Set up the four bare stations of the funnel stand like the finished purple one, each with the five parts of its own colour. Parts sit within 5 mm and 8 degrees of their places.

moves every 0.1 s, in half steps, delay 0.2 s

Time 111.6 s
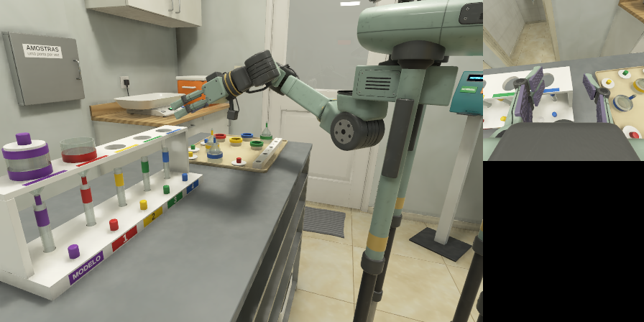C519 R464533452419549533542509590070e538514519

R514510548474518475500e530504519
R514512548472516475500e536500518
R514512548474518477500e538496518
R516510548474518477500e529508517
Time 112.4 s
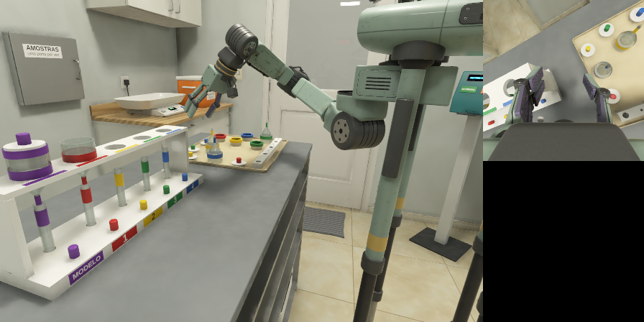C519 R470538473450584523568522570070e552517527

R512510543472518481500e521518514
R512512545470518481500e529506511
R512510547469520483500e533502511
R510508545469520485500e523510510
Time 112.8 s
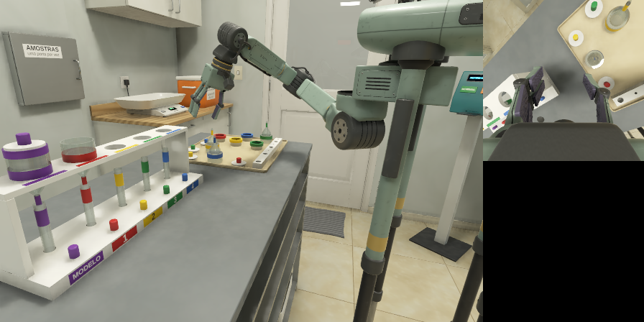C519 R473540482465593510580524555070e558518530

R510508545469520483500e515522511
R510510545469520483500e517518510
R510508545469522485500e527502507
R510506547471522487500e526502506
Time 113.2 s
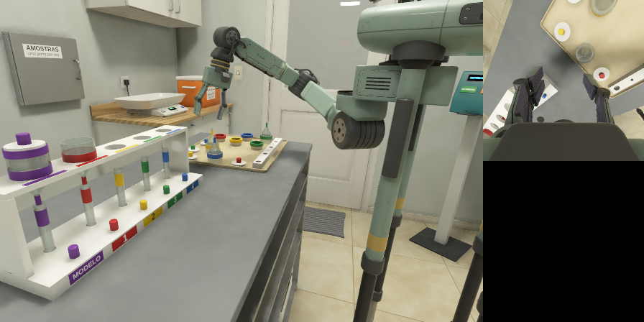C519 R475541492477597492590524537070e563520532

R509506549471522489500
R508508547469522489500
R508510547469522489500
R507508549469522489500
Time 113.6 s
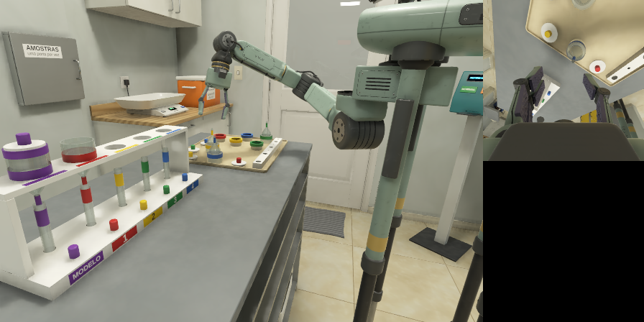C519 R477543502484595474596521517070e568523534

R507508553469522491500
R505508553469524491500
R505508555469524491500
R503508555471524493500
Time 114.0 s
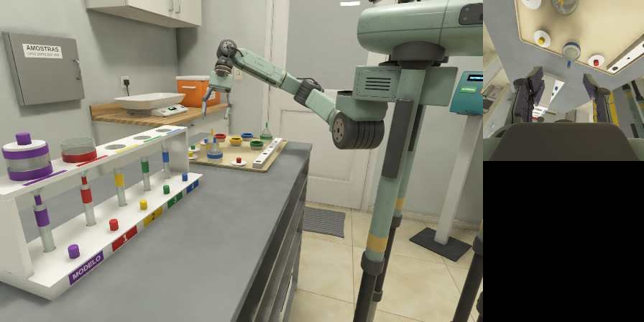C519 R479545512485588455599515497070e570529536

R502508558470524495500
R502508560470526495500
R500508564472524495500
R497514572480518496500
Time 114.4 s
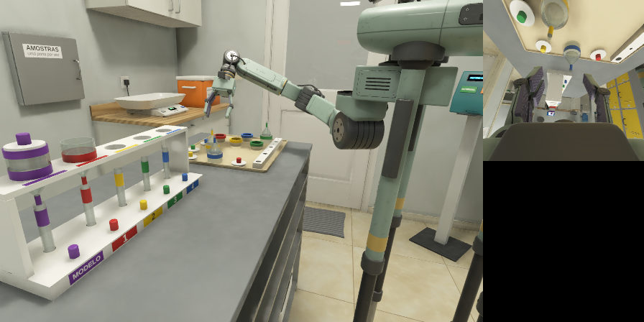C519 R480546524480577439597507477070e571536537

R495522574490510499500
R493526554
R493526527500502500500
R495518508
